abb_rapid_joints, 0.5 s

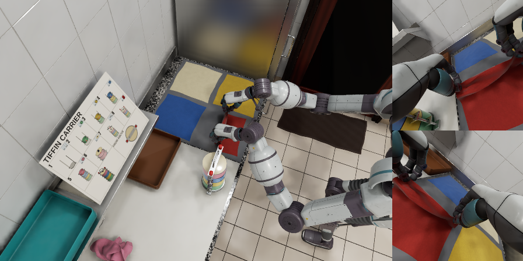R joints 64 19 -27 100 20 -78 17, 848 -96 80, 19 1 -98, 95 25 18, 0, tips 22 50 154, 30 68 155, 5 61 154. L joints 61 17 -28 105 6 -85 34, 828 100 81, 21 0 -98, -98 -5 -21, 0, tips 23 -56 152, 30 -75 153, 5 -63 154. Torso joints 448. Base. Camera 622 890 1519, 20 -47 -86, -92 -39 0
T_ROB_R: MoveAbsJ [63.7,18.9,-27.4,99.9,19.9,-78.1,16.6], vmax, fine, tool0;
T_ROB_R: g_MoveTo 0.0;
T_ROB_R: Set_thumb [21.8,50.3,153.9];
T_ROB_R: Set_index [29.9,67.8,154.8];
T_ROB_R: Set_middle [5.3,60.8,154.4];
T_ROB_L: MoveAbsJ [60.9,16.9,-28.0,104.7,6.1,-84.8,33.5], vmax, fine, tool0;
T_ROB_L: g_MoveTo 0.0;
T_ROB_L: Set_thumb [23.0,-56.5,152.1];
T_ROB_L: Set_index [29.9,-75.1,153.4];
T_ROB_L: Set_middle [5.2,-63.5,154.0];
Set_torso [447.6];
Set_base [0.0,0.0,0.0];

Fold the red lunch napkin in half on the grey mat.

T_ROB_R: MoveAbsJ [56.8,21.6,-27.1,108.9,16.1,-75.2,18.6], vmax, fine, tool0;
T_ROB_R: g_MoveTo 0.4;
T_ROB_R: Set_thumb [24.6,76.3,142.7];
T_ROB_R: Set_index [29.1,51.8,148.1];
T_ROB_R: Set_middle [6.5,52.8,150.0];
T_ROB_L: MoveAbsJ [54.3,19.5,-29.2,113.5,1.5,-82.9,36.9], vmax, fine, tool0;
T_ROB_L: Set_thumb [23.7,-71.2,146.1];
T_ROB_L: Set_index [29.6,-69.0,151.6];
T_ROB_L: Set_middle [6.0,-58.2,151.4];
Set_base [0.1,0.1,0.0];
